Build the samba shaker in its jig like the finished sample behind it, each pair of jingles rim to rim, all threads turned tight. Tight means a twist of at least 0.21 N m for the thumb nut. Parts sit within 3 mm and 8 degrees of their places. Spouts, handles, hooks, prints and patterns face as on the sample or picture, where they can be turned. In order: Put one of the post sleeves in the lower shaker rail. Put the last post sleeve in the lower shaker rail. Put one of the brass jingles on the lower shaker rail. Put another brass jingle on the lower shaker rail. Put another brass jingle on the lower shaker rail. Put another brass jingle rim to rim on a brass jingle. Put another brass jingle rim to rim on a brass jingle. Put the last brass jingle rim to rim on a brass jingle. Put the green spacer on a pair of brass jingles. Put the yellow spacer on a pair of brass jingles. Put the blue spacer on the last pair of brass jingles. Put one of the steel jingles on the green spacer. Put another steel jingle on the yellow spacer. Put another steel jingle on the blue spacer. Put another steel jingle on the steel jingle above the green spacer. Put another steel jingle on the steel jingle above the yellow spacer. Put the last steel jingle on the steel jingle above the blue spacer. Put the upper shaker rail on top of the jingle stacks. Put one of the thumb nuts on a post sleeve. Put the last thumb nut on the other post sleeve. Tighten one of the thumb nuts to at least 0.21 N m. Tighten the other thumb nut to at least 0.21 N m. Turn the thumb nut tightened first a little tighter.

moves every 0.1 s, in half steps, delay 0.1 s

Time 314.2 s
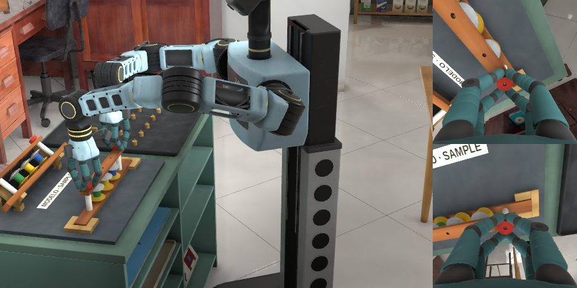C525 R421708690501600500540500592000t519493632i519509632m481508632r481493631e442665763 L409708633500600500568500427000t518508632i519492632m481492632r481508632e478634605

R502498500500568500500t500508495i500486493m500487493e500498502 L504500499500568500500t500489494i500514492m500514492r500486492
R502498500500610500500t500507496i500486493m500488493 L504498499500608502500t500488494i500516491m500515492r500485492
R502498500500632500500t500508496i500486493m500487493r500513493 L504498499500630502500t500488495i500517491m500516492r500484492
R504498499500640500500t500509496i500485492m500486492r500514492 L502496500500638500500t500491496i500516492m500514493r500485492
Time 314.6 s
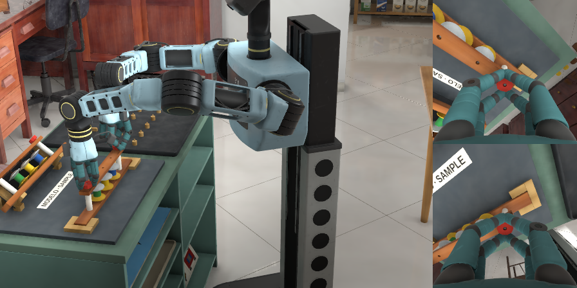C525 R421708690500600499573500568000t519496629i519504630m481504629r481497629e442665763 L409709633500600500534500406000t519503629i519496629m481496629r481504629e478635604

R504496499500642500500i500485492m500485492e500500498 L502498500500640500500m500514493
R502498500502642500500r500514492 L502498500500640500500t499492496r500485492
R502498500502642500500 L504498499500640500500
R502498500500642500500 L504498499500640500500i500516491
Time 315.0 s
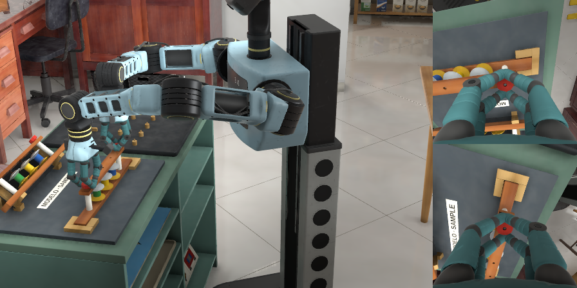C525 R422708690500600500600500493000t520497629i519503629m481503629r481497629e442666763 L409709633500600500455500411000t519502629i519496630m481498629r481504629e478638601

R502498502500642500500e500502500 L502498500500640500500r500485492
R502498502500642500500 L502498502500640500500e498512500
R502498502500642500500 L504498499500640500500t499491495
R502498502500642500500i500485492 L504496499500640502500
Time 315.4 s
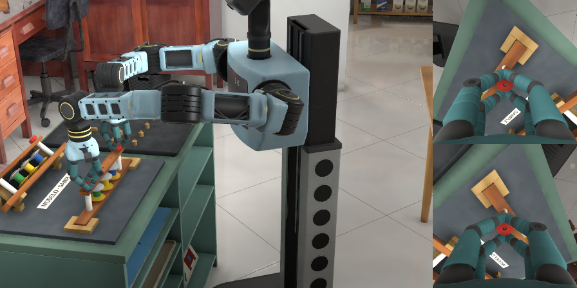C525 R421708690500600500553500415000t520497629i519503629m481503629r481497629e442666763 L409709633501600500402501482000t519502629i519496630m481498629r481504629e478641600

R502496500500642500500 L504498499500640502500
R502496500500642500500e499502496 L502498500500640500500
R504498499500642500500 L502498500500640500500
R504498499500642500500 L502498500500640500500
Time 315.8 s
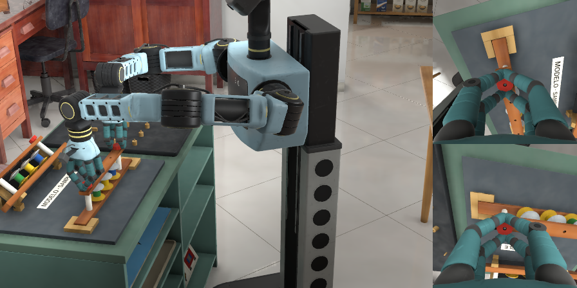C525 R421708690500600500484500401000t520497629i519503630m481503629r481497629e442667763 L409709633500600500414500551000t519502629i519496630m481498629r481504629e478643599

R504498499500642500500 L504498499500640500500
R502498500500642500500e500502498 L504496499500640500500
R502498502500642500500 L502498502500640500500
R502498502500642500500t499509495 L502496502502640500500m500514492
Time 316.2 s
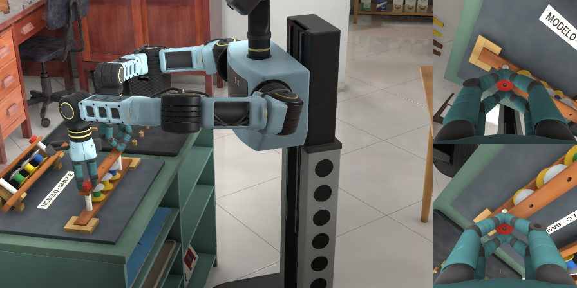C525 R421709690500600501416500445000t520497629i519503630m481503629r481497629e442668762 L409709633500600500478500598000t519501629i519496630m481497629r481504629e477645598

R502498502500642500500 L502498502502640500500
R504498499500642500500 L504498499502640500500
R504496499500642502500e499502496 L504498499500640502500e498506500
R504496499500642502500 L504498499500640500500
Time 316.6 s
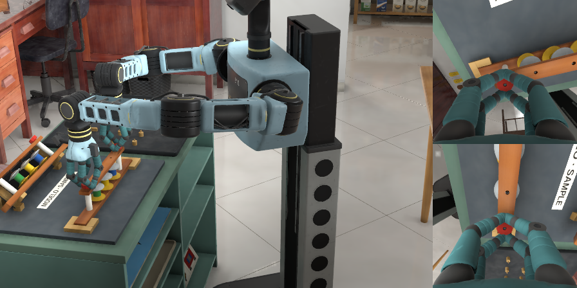C525 R421709690501600500403501525000t520497629i519503630m481503629r481497629e442669762 L409709633500600500556500583000t519501629i519496630m481498629r481504629e477647598

R502496500500642500500 L502498502500640500500
R502498500500642500500 L502496502500640500500
R502498500500642500500m500485492 L502498502500642500500
R502498500500618500500 L504498499500616500500t499492496
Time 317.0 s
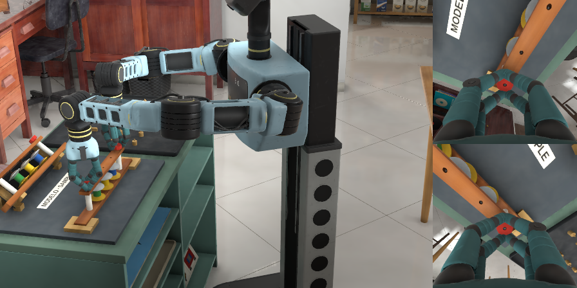C525 R421708690501600500452500588000t520497629i519503630m481503629r481497629e442670762 L409709633500600500599500516000t519501629i519496630m481498629r481504629e477648597

R502498500500574500500e499500496 L504498499500572500500
L504496501500532500500
Rt499507497i500487493m500488493r500511494 Lt499493497i500514493m500511494r500487493
Rt499505498i500490495m500490495r500509496 L502498502t499495498i500511495m500508496r500490495
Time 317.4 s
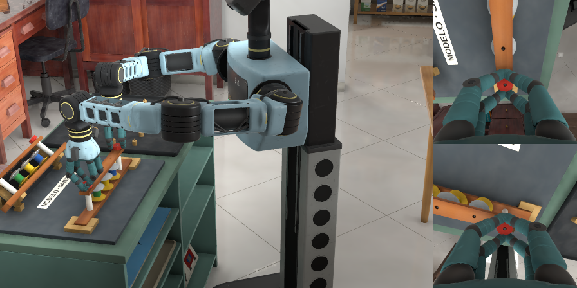C525 R421709690501600500493500600000t520497629i519503630m481503629r481497629e443671762 L409709633500600500596500474000t519502629i519496630m481498629r481504630e477649597

hold
Rt499506497i500488494m500489494r500511495 Lt499494497i500513493m500510495r500488494
Rt499505498i500490495m500490495r500509496 Lt499493496i500515492m500512493r500486493
R504494499t499503499i500493497m500494497r500506497 L504496499t499496497i500511494m500508495r500490495
R504492499500498500500t499495501i500503500m500503500r500496500 L504492501t499505500i500500498m500498499r500500499
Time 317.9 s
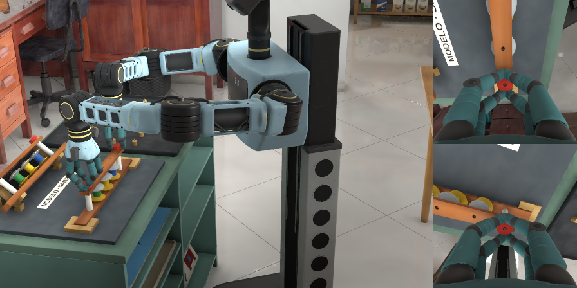C525 R421709690501600500493500600000t520497629i519503630m481503629r481497629e443670762 L409709633500600500596500473000t519502629i519496630m481497629r481504630e477649597

R504492501500468500500t499488501i500512501m500511501r500488501 L504492501500466500500t499513502i500490501m500488502r500511501
R504496501500424500500t499486501i500513501m500513501r500486501 L504494501500418500500t499515502i500487501m500486502r500513501
R504498501500386500500t499487502i500513501m500514502r500486502 L502496500500378500500t499514502i500485502m500485502r500515502e499490506
R502500500500366500500t500494501i500510500m500508501r500492501 L502498500500358500500i500491501m500492501r500511501
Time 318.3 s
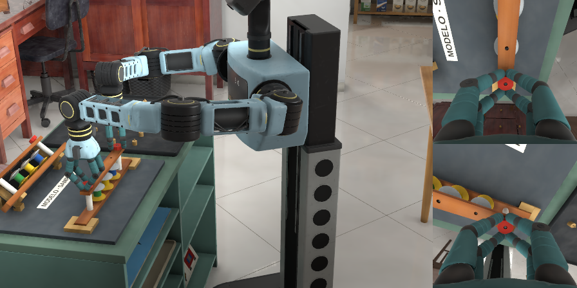C525 R422708690501600500477500597007t519488630i519511631m481511630r481489630e442670762 L409708633500600500600500490006t519512631i519490630m481490630r481510630e477649597

R502500500500360500500t500499500i500504500m500503500r500497500 L502500500500354502500t500502500i500497500m500497500r500504500
R502500500500360500500i500499500e498488500 L502500500500352500500t500499500r500499500
R502500500500360500500i500498500m500499500r500501500 L504500499500352500500i500501500
R502500500500360500500 L504498499500352500500
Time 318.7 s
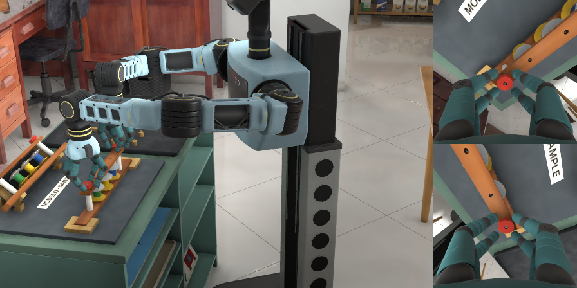C525 R422708690501600500415500552020t518482631i519519631m481518631r481482631e442669762 L409708633500600500574500567020t518518631i519482631m481482631r481519631e477647598

R502500500498360500500 L502498500498352500500e500488508
R502500500498360500500 L502498500498352500500
R502498502500360500500 L502500500500350500500
R502498502500360500500 L502500500500350500500
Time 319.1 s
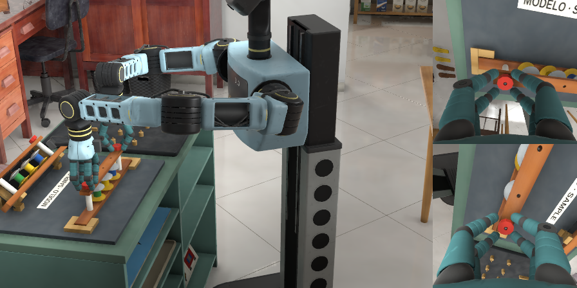C525 R422708690500600500404500473018t518483631i519517631m481517631r481483631e442668762 L409708633500600500497500600019t518517631i519483631m481483631r481517631e477645598

R502498500500360500500 L502500500500352500500
R502500500500360500500e500492500 L502500500500352500500e502486508
R502500500500360500500 L502500500500352500500
R502500502500360500500 L504498501500352500500
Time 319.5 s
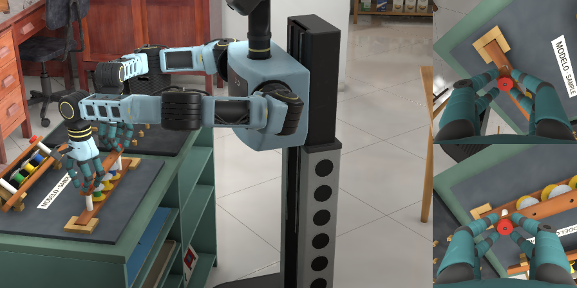C525 R422708690500600500454500411018t518483631i519517631m481517631r481483631e442668763 L409708633500600500422500562019t518517631i519483631m481483631r481517631e477644599

R502498500500360500500 L504498501500352500500
R502498500500360500500 L502498500498352500500
R502498500500360500500e500494502 L502498500500350500500
R502500500500360500500t500502500i500498500m500498500r500502500 L502500500500350500500
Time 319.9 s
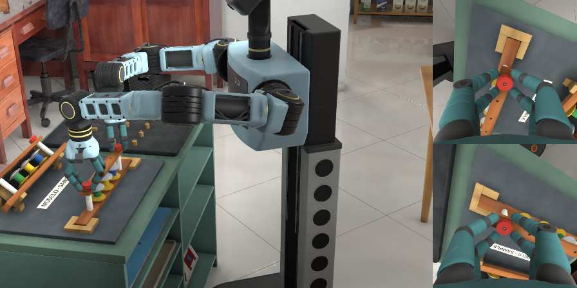C525 R422708690500600500533500406018t518483631i519517631m481517631r481483631e442667763 L409708633500600500402500480019t518517631i519483631m481483631r481517631e478641600

R502500500500360500500t500504500i500495500m500495500r500505500 L502500500500352500500
R502500500500362500500t500504500 L502500500500352500500t500497500i500502500m500502500r500498500
R502500500498392500500t500504500i500495500m500495500r500505500 L502498500500352500500t500495500i500505500m500504500r500495500
R502498502498436500500t500504500i500495500m500495500r500505500 L502498500500352500500t500495500e500484518
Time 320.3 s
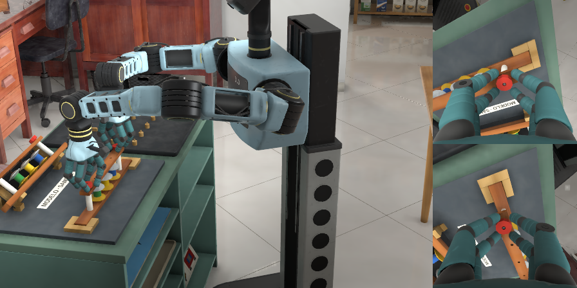C525 R422708690500600500591500459012t518486631i519514631m481514631r481486631e442666763 L409709633500600500452500412018t518517631i519483631m481483631r481517631e478638601

R502498502t500504500i500495500m500495500r500505500e501498504 L504498499500386500500t500495500i500505500m500504500r500495500
R502498502500494502500t500500501i500495500m500495500r500505500e500496500 L502498500500432500500t500495500i500505500m500504500r500495500
Rt500498500i500495500m500495500r500505500e497492496 Lt500495500i500505500m500504500r500495500
Rt500498500i500499500m500495500r500506500 Lt500499500i500505500m500504500r500495500
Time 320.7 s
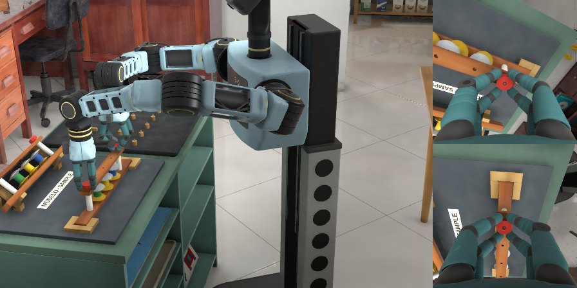C525 R422708691500600499599500486004t518489631i519510631m481509631r481490632e442666764 L409709633500600500519500402007t518511631i519488631m481487631r481511631e478635603

Rt500506498i500494497m500494497r500508497 Li500501500m500504500r500495500
Rt500511496i500487494m500488494r500514493 Lm500502500r500496500
Rt500515494i500481490m500482490r500519489 Lt500494498i500508497m500505498r500494498
Rt500509496i500487493m500486492r500514492 Lt500489495i500515493m500511494r500488493
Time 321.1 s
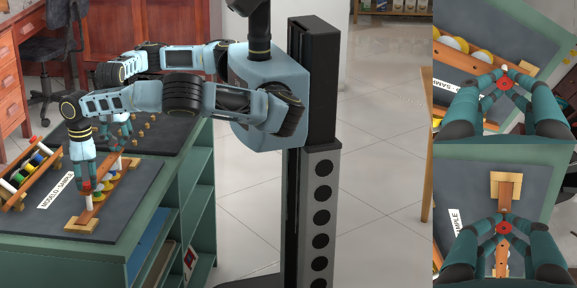C525 R422708691500600500599500486000t519491630i519506630m481506631r481493631e442665764 L409709633500600500523500403005t518511632i519490632m481490631r481507632e478636603

Rt500508497i500490495m500488494r500512494 L504498499500502500500t500489495i500516493m500511494
R504498499500532500500r500512494 L504498501500532500500t500490496i500515493m500511495r500488494
R502498500500578500500 L504498499500576500500r500489494
R502498500500616500500 L504498499500614500500
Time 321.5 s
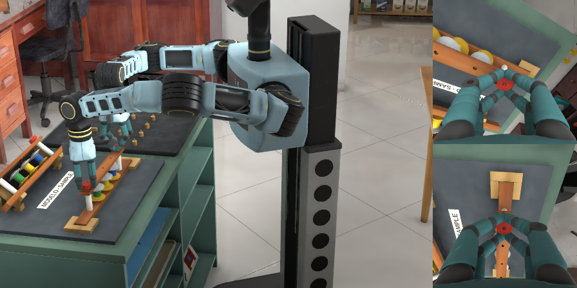C525 R422708691500600500598500483000t519492630i519504630m481506631r481494631e442665764 L409709633500600500519500402000t519505630i519493631m481493629r481505630e478636603

R502498500500634500500i500489495m500487494 L502498500500634500500r500488494
R502498500500640500500t500509496i500487493m500485492r500515492e500502500 L502498500500638500500t500492496i500515492m500512494r500486493
R502498502500642500500t500511495i500486492m500483491r500517491 L502498500500640500500t500491495i500517491m500514493r500485491
R502498502500642500500i500484491m500482490r500518490 L504498499500640502500t500490495i500518490m500515492r500483491
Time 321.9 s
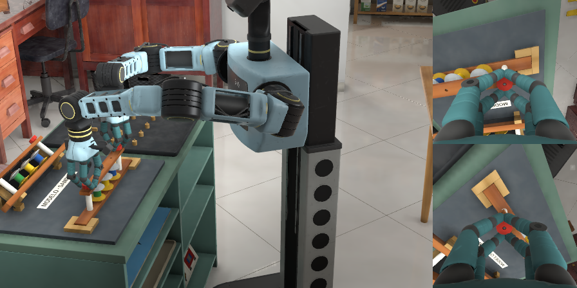C525 R422708690500600500563500422000t519492630i519504630m481506631r481494631e442666763 L409709633500600500450500413000t519505630i519493631m481493629r481505630e478639601

R504498501500640500500 L504498499500640502500
R504498499500640500500t500511495e500502498 L504498499500640500500
R502498500500642500500 L502498500500638500500
R502498500500642500500 L502498500500638500500
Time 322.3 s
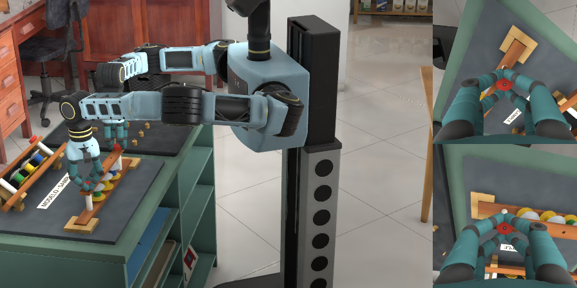C525 R422708690500600500476500403000t519493630i519504630m481506631r481494631e442667763 L409709633500600500401500487000t519504629i519493630m481494629r481505630e478643599

R502498502500642500500 L502498500500640500500
R502498502500640500500e500502498 L504498499500640500500e498510500
R504498501500640500500 L504496499500640500500
R504498499500642500500 L502496500500640502500
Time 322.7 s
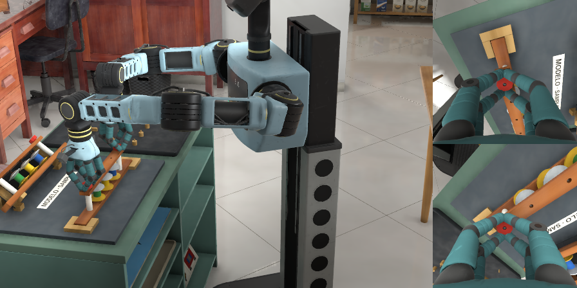C525 R422709690500600500418500443000t519493630i519504630m481506631r481494631e442667763 L409709633501600500416501555000t519504629i519493630m481494629r481505630e477644599

R502498500500642500500 L502498500500640500500
R502498500500642500500e500502498 L502498500500640500500
R504498499500640500500 L502498500500638500500
R504498499500608500500 L502498500502640500500i500517491m500513493r500484491
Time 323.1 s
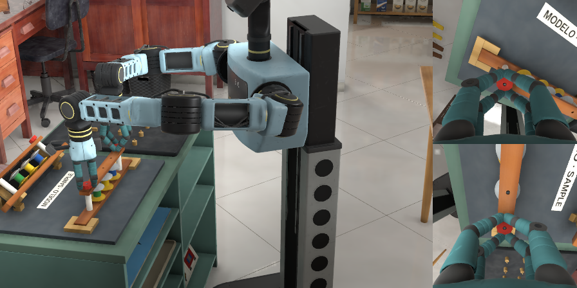C525 R422709690500600500402500522000t519493630i519504630m481506631r481494631e442668762 L409709633500600500482501598000t519504629i519493630m481494629r481505630e477646598

R504498499500564500500 L502498500502640500500t499495498i500513494m500509496r500489494
L504498499500640500500t499494497i500514493m500510495r500487493
L504496499500638500500t500492496i500516492m500512494r500485492e498502502
L504498501500608500500t500491495i500519490m500513493r500482490
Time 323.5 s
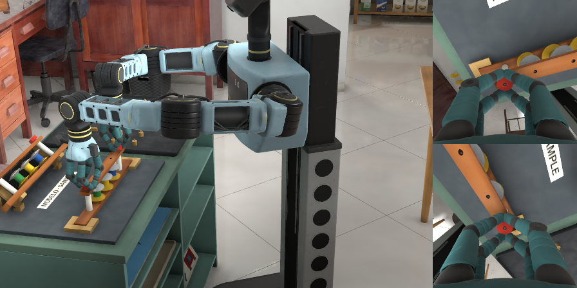C525 R422709690501600500424500565000t519493630i519504630m481506631r481495630e442668763 L409709633500600500559500581000t519504629i519492631m481495629r481507631e477648598

L502498502500564500500m500513493
L502498502t499493497i500518491m500512494r500483491
hold
Lt499492496i500519490m500511494r500485492
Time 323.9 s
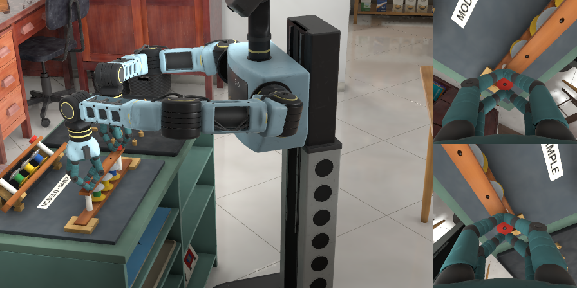C525 R422709690501600500424500565000t519493630i519504630m481506631r481495630e442668763 L409709633500600499589500545000t519503629i519493631m481497628r481504629e477648598

Lt499491496
L504498501500504500500
L504498501500518500500
L504498501500534500500r500484491
L502496500500544500500t499494497i500515493m500509495r500486493
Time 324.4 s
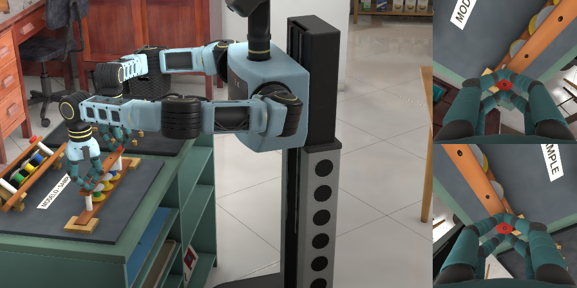C525 R422709690501600500424500565000t519493630i519504630m481506631r481495630e442668763 L409709633500600500591500542000t519501628i519495630m481498628r481504630e477648598

L502496500500542500500t499493496i500517491m500511494r500483491
L502498500500530500500
Li500519489
Li500520489r500480489
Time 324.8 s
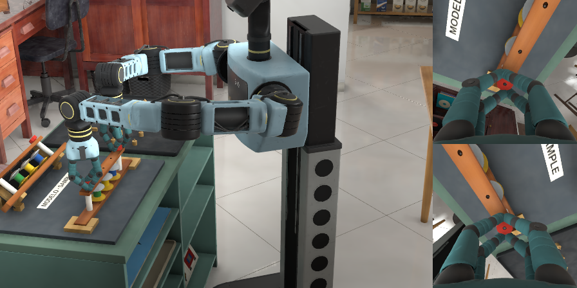C525 R422709690501600500424500565000t519493630i519504630m481506631r481495630e442668763 L409709633500600499598500520000t519500628i519493631m481499627r481507631e477649597

Lt499494497
hold
Rt500510496i500487493m500485492r500514492
R502496500t500503499i500496498m500494497r500505497 L502496502t499498499i500515492m500506497r500484491
R502494500t500496501i500505501m500505500r500495500 Lt499511502i500500497m500492502r500499497
R502494500500496500500t500484500i500517501m500516500r500484500 L502494502500486502500t499520503i500485500m500478504r500515500
R504494499500488502500t500482500i500521501m500520500r500480500 L504494501500466502500t499525503i500481500m500475504r500518500
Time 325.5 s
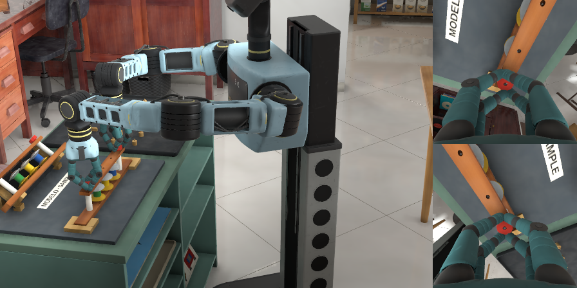C525 R422708690501600500424501565000t519491631i519506630m481508631r481493630e442668762 L409709633500600499598500518000t519502628i519492630m481499627r481509631e477649598

R504494499500472502500i500522500m500520500r500480500 L504494499500434500500t499525502i500480500m500473504
R502496500500456500500i500514500m500510500r500489500 L502496500500404500500t500512501i500488500
R500498500500444500500i500505500r500496500 L502498500500382500500t500503500i500496500m500494500
R500500500500440500500i500499500 L502498500500374500500
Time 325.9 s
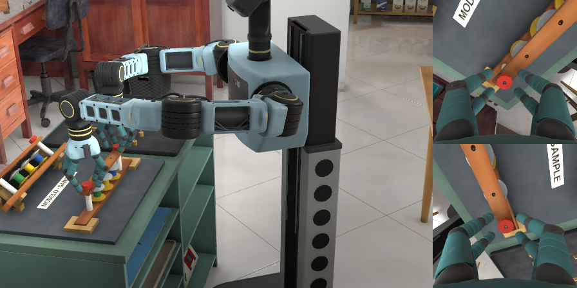C525 R422708690500600500414500550037t519475631i519528631m481527631r481473631e442668762 L409708633500600500583500555040t518528631i519473631m481472631r481525631e477648598

R502500500500438500500m500499500 L502498500500372500500m500502500
R504500499500438500500 L502498500500370502500
R502498502500438500500 L502500500500370502500i500501500e499486506
R501498504500438500500 L504500499500370500500
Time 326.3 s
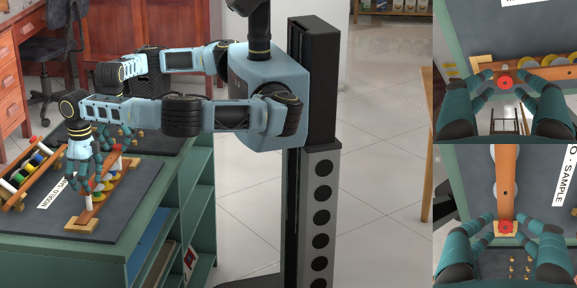C525 R422708690500600500401500516036t519474631i519526631m481526631r481473631e442668762 L409708633500600500523500597037t518527631i519473631m481473631r481526631e477647598

R500498510500438500500 L504498501500370500500
R499500515500438500500e502490510 L504498501500370500500
R495500517500438500500e502490512 L505498503500370500500
R491498516500438500500 L505498503500370500500
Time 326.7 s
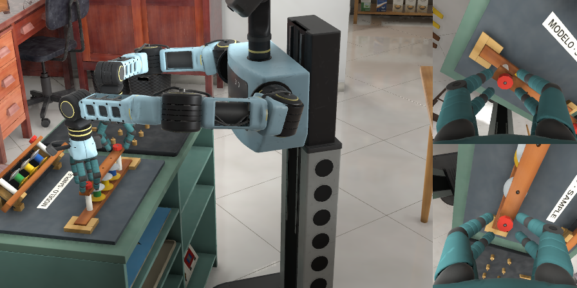C525 R421708692500600500402500480035t519474631i519526631m481526631r481473631e442668763 L409708633500600500450500586037t518527631i519474631m481474631r481526631e478645598

R490500512500438500500 L504498509500370500500
R489502508500440500500 L503500514500370500500
R493504504500454500500 L500500518500370500500
R496502503500472500500 L493498518500370500500
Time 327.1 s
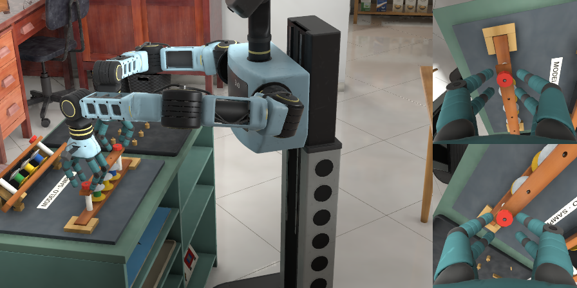C525 R419708694500600500415500447035t519474631i519526631m481526631r481473631e443667765 L410708635500600500404500528037t518527631i519474631m481474631r481526631e478643599

L486500513500370500500e488492531
L485502507500372500500
L488504502500400500500
L494502499500442500500
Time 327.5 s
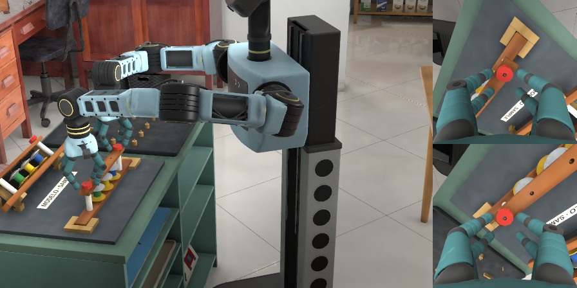C525 R419708694500600500420500440035t519474631i519526631m481526631r481473631e443666765 L407708637500600500411500455037t518527631i519474631m481474631r481526631e476642604

L500500500500476500500
hold
hold
hold
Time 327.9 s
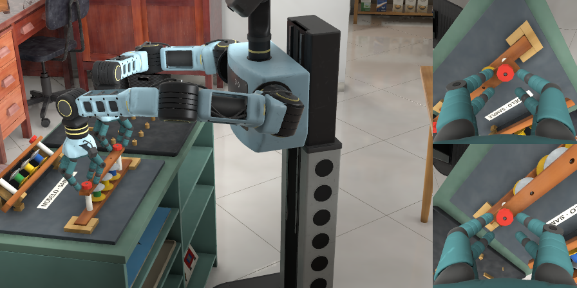C525 R419708694500600500420500440035t519474631i519526631m481526631r481473631e443666765 L407709637500600500420500440037t518527631i519474631m481474631r481526631e476642605

hold
hold
R502500498
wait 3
R500500502 L500500500
R499502504t500505500i500495500m500494500r500505500 L500502500t500494500i500505500m500506500r500493500
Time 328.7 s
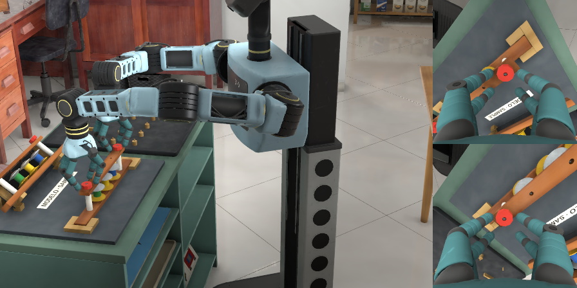C525 R419709694500600500420500440035t519474631i519526631m481526631r481473631e443667765 L407709637500600500420500440037t518527631i519474631m481474631r481526631e476642605

Rt500511500i500489500m500488500r500511500 Lt500488500i500511500m500512500r500487500
R501500504t500511500i500489500r500511500 Lt500488500i500511500m500512500
Rt500504500i500495500m500496500r500505500 Lt500497499i500504499m500505499r500495498
Rt500505497i500491496m500492496r500508496 Lt500491496i500515494m500514494r500486493
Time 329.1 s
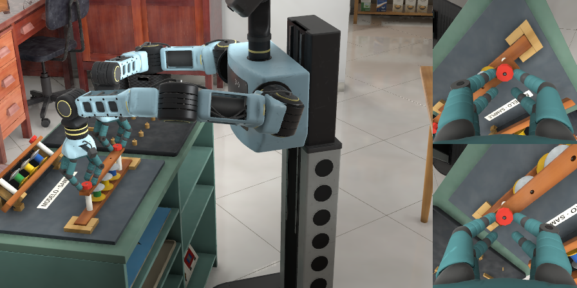C525 R418709694500600500420500440022t519481631i519519631m481518631r481481631e443667766 L406709637500600500420500440024t518519632i519480631m481482631r481517632e475642605

Rt499515493i500475488m500479489r500521490 Lt500481490i500530484m500525485r500474484
Rt499524487i500463477m500467478r500532479 Lt500475487i500537478m500532479r500468479
Ri500465478m500473482r500527483 Lm500523484r500477484
Rt500526487i500462477m500477485r500523485 Lt500474488i500538478m500524485r500477485
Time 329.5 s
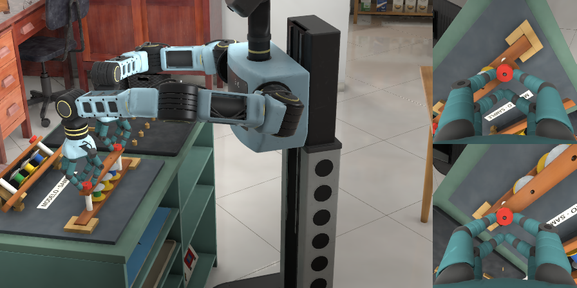C525 R418709695500600500420500440019t518482630i519518630m481505625r481494626e443667766 L406709637500600500420500440021t518518630i519481630m481494626r481505625e475642605

Rt501525488r500522486 Li500538477
hold
Rt500525488
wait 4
L504496501
hold
hold
hold
R504498501500516500500 L504498501500516500500
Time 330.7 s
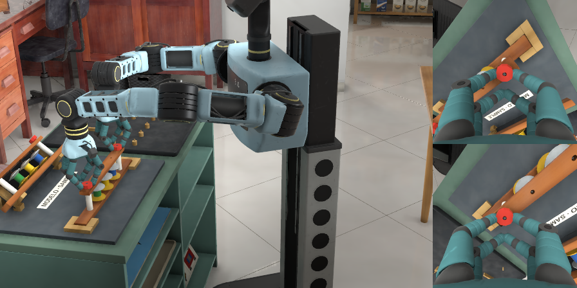C525 R418709695500600500420500440019t518482630i519518630m481504625r481494626e443667766 L406709637500600500420500440020t519518630i519482630m481495626r481504626e476642605

R507498503500532500500 L507498503500532500500
R509498502500544500500 L509498504500544500500
R511498502500548500500 L511496504500548500500
R511498502500548500500 L511496502500550500500
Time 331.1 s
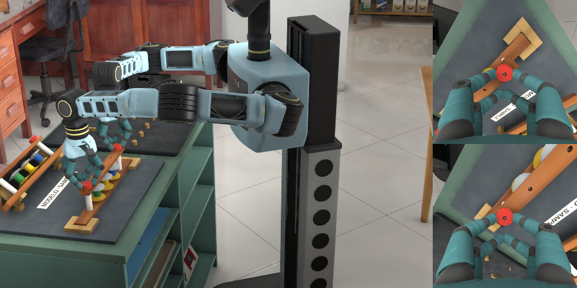C525 R419709695500600500412500452019t518482630i519518630m481504625r481494626e443667766 L407709637500600500413501451020t519518630i519481630m481495626r481504626e476642605

R511498502500548500500 L513496501500550500500
R509498502500548500500 L512498500500548502500
R509498502500548500500 L512498498500548502500
R511498502500548500500 L511498496498548500500
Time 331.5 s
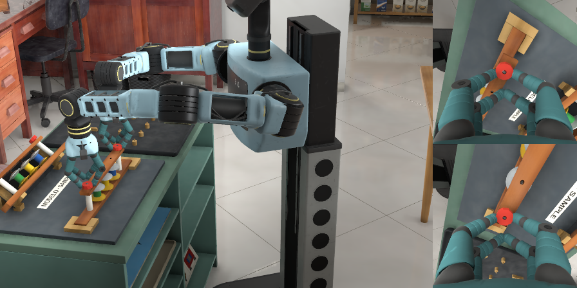C525 R420709695500600500403500478019t518482630i519518630m481504625r481494626e444668767 L408709638500600501402500478019t519516630i519482630m481495626r481504626e476642603

R511498502500548500500 L511498496498548500500
R511498502500548500500 L511498494498548500500
R508498500502548500500 L509498494500548500500
R508498500502548500500i499462476 L509498492500548500500
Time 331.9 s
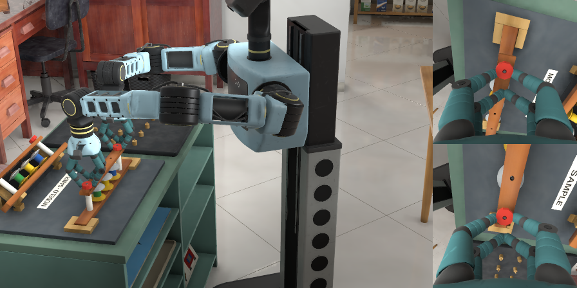C525 R422709695500600500400500505019t518482630i519518630m481504625r481494626e444668767 L409709639500600500400500505018t519516630i519482630m481495626r481504626e477643602

R508498500502546500500i499462476 L508498490500546500500
R508498500500534500500i499462476 L506498491500534500500
Ri499462476
Ri498462476 L502498491
